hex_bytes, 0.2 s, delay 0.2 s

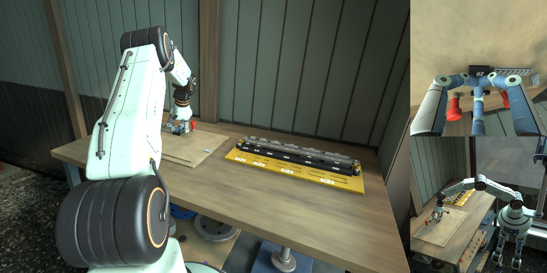R -115 395 970, -15 94 31, -61 -33 72, 0, tips 0 -7 133, 6 4 134, -6 4 133. Base. Camera 414, 0 40 92, 100 0 0

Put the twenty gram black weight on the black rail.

8897B37D8800800800FF0800800800800800800800800800800800800
